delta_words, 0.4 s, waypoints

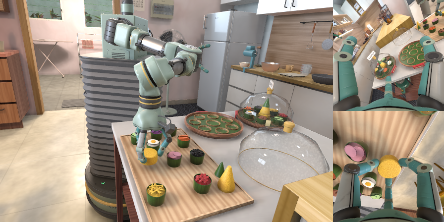R -36 331 527, 0 100 0, -99 0 -17, 51, tips 0 -32 147, 30 17 147, -30 17 147. L 198 112 1150, 40 7 -91, -91 12 -39, 142, tips 0 82 147, 71 -41 147, -71 -41 147. Base. Camera 1110, 2 35 94, 100 -5 0

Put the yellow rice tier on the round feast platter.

R right 101 up 28 away 126 tipaway 0 close 15t500505499i494496498m506495498 L away 1 tipaway 0 B500500500
